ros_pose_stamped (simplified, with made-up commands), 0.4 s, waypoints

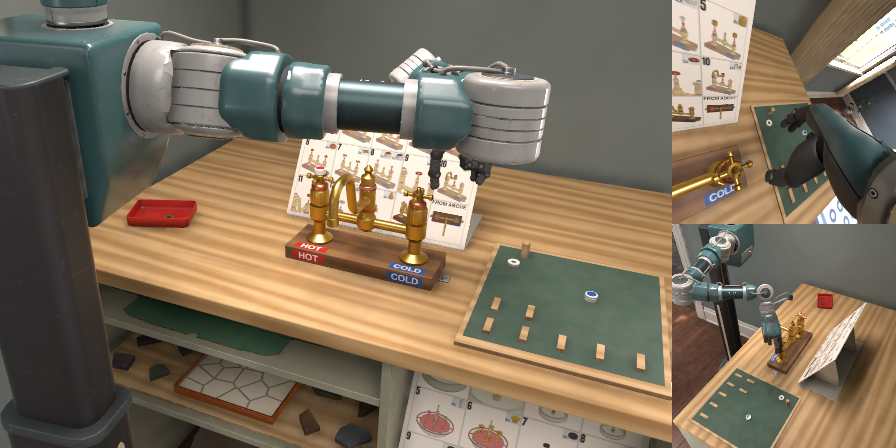R 462 -448 1069, 0 1 -100, 60 -80 -1, 72, tips 15 5 125, 23 92 126, 6 92 125, -10 40 66, -22 39 60. Base. Camera -636 -498 1512, 87 22 -45, 25 -97 2
pose: {position: {x: 0.4622, y: -0.4480, z: 1.0693}, orientation: {x: -0.950, y: -0.313, z: 0.001, w: 0.004}}
gripper: {position: 0.0721}
thumb: {thumb_x: 0.0149, thumb_y: 0.0048, thumb_z: 0.1247}
index: {index_x: 0.0233, index_y: 0.0918, index_z: 0.1260}
middle: {middle_x: 0.0058, middle_y: 0.0920, middle_z: 0.1254}
ring: {ring_x: -0.0097, ring_y: 0.0397, ring_z: 0.0663}
little: {little_x: -0.0217, little_y: 0.0388, little_z: 0.0595}
base: {forward: 0.0000, left: 0.0000, turn_left: 0.000}

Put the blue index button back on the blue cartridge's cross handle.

pose: {position: {x: 0.4551, y: -0.5411, z: 1.0371}, orientation: {x: -0.950, y: -0.313, z: 0.001, w: 0.000}}
gripper: {position: 0.0427}
thumb: {thumb_x: 0.0149, thumb_y: 0.0199, thumb_z: 0.1248}
index: {index_x: 0.0233, index_y: 0.0776, index_z: 0.1256}
middle: {middle_x: 0.0068, middle_y: 0.0721, middle_z: 0.1254}
ring: {ring_x: -0.0097, ring_y: 0.0398, ring_z: 0.0665}
little: {little_x: -0.0209, little_y: 0.0396, little_z: 0.0588}
base: {forward: 0.0001, left: 0.0000, turn_left: 0.000}
